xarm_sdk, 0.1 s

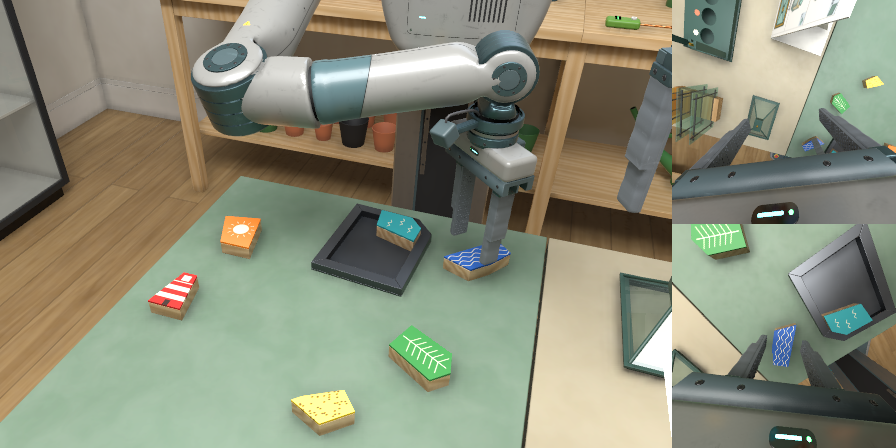R 477 53 57, 0 0 -100, -82 -57 0, 63. L 669 228 285, 0 0 -100, 29 -96 0, 128. Camera 1161 -12 564, -79 -16 -59, -20 98 0
right.set_servo_cartesian([476.8, 52.7, 57.3, 179.9, 0.1, -54.9])
right.set_gripper_position(421)
left.set_servo_cartesian([669.2, 228.1, 284.9, -179.8, 0.1, 16.9])
left.set_gripper_position(850)

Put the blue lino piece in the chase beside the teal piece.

right.set_servo_cartesian([478.1, 52.1, 43.6, 179.9, 0.1, -55.1])
